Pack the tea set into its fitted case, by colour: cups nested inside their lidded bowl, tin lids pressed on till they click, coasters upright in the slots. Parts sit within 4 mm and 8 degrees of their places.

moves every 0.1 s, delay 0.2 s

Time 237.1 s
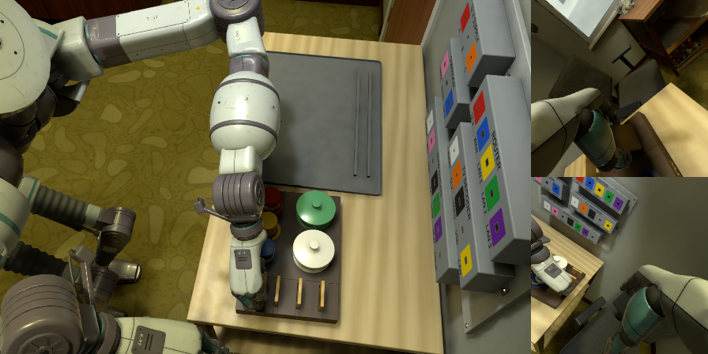C557 R468688287500600500599500487119t521486652i530630654m506630655e345659233 L498747337529596505507493600034t522480653i522406654m509445579e487673472

L498501499499501491500
L496501499499502489500
L495502500498502488500
L494503501496503487500e499503506
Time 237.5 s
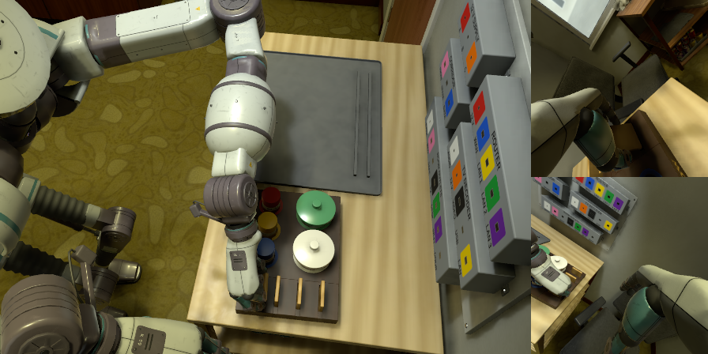C557 R468688288500600500599500487119t521486652i530630654m506630655e345659233 L499748336539592504507493600034t522481653i522406654m509445579e487673471

L493504503495503487500e499509509
L493504504495503488500
L493506503496503489500
L494505502497502489500
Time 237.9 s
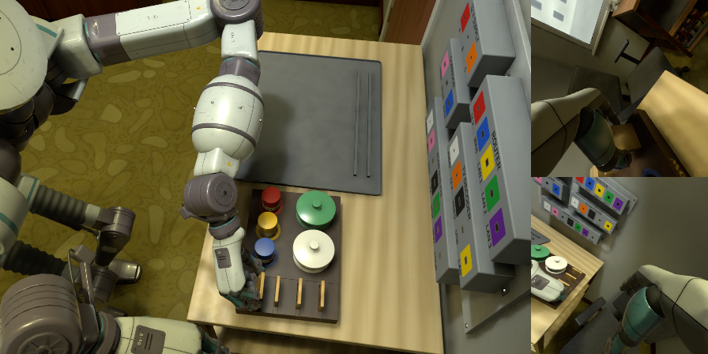C557 R468688288500600500599500487119t521486652i530630654m506630655e345658233 L496749337556583496510498599035t522481653i522406654m509445579e486675474

L495505502498501491500
L495505501498500493500
L497503500499500496500
hold
